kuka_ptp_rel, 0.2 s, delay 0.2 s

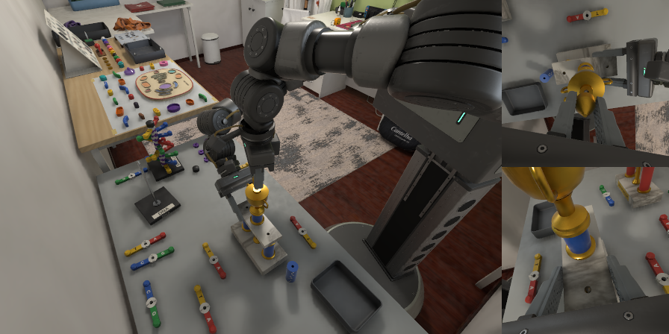R joints 66 18 -71 55 -68 28 19, 576 -34 135, -20 80 -56, 97 25 0, 56. L joints 113 -5 -114 72 -72 30 161, 566 2 305, 1 0 -100, -12 -99 0, 24. Torso joints 757. Camera 687 383 727, -20 -69 -69, -95 30 -3

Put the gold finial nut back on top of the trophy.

R: PTP_REL {A1 0.07, A2 -0.09, A3 -0.15, A4 -0.33, A5 -0.01, A6 0.20, A7 -0.18}
R: GRIP(39.6)
L: PTP_REL {A1 -0.04, A2 -0.12, A3 -0.10, A4 -0.25, A5 0.01, A6 0.10, A7 -0.14}
L: GRIP(9.7)
